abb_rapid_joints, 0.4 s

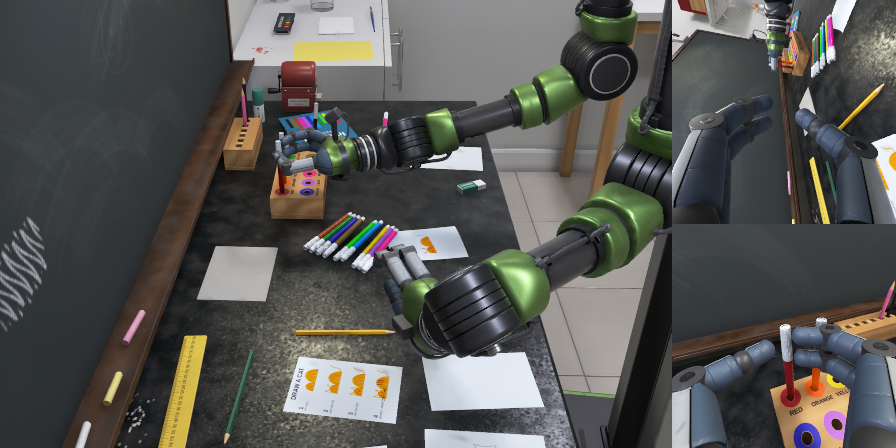R joints -15 -8 83 127 -17 -37, 609 -121 129, 97 -21 -8, -21 -98 2, 15, tips 0 -17 130, 12 15 130, -12 16 130. L joints 49 -12 106 40 -109 -100, 377 262 157, 46 -87 -15, -14 10 -99, 22, tips 0 20 146, 12 -19 147, -12 -18 146. Torso joints 657. Base. Camera 326 1044 734, 13 -83 -54, -99 -14 -2
T_ROB_R: MoveAbsJ [-14.7,-8.1,83.3,127.5,-16.8,-37.3], vmax, fine, tool0;
T_ROB_R: g_MoveTo 15.4;
T_ROB_R: Set_thumb [0.0,-16.9,129.6];
T_ROB_R: Set_index [11.5,15.4,130.2];
T_ROB_R: Set_middle [-11.5,15.9,130.0];
T_ROB_L: MoveAbsJ [48.6,-11.7,105.7,39.6,-109.1,-100.2], vmax, fine, tool0;
T_ROB_L: g_MoveTo 21.8;
T_ROB_L: Set_thumb [0.0,20.1,145.5];
T_ROB_L: Set_index [11.5,-19.1,146.9];
T_ROB_L: Set_middle [-11.5,-18.5,146.3];
Set_torso [657.4];
Set_base [0.0,0.0,0.0];

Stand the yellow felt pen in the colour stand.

T_ROB_R: MoveAbsJ [-14.8,-8.6,85.3,123.8,-15.8,-33.4], vmax, fine, tool0;
T_ROB_R: g_MoveTo 19.9;
T_ROB_R: Set_thumb [0.0,-19.2,129.5];
T_ROB_R: Set_index [11.5,17.6,130.2];
T_ROB_R: Set_middle [-11.5,17.5,131.0];
T_ROB_L: g_MoveTo 21.7;
T_ROB_L: Set_thumb [0.0,19.4,145.6];
T_ROB_L: Set_index [11.5,-18.9,147.0];
T_ROB_L: Set_middle [-11.5,-18.6,146.3];
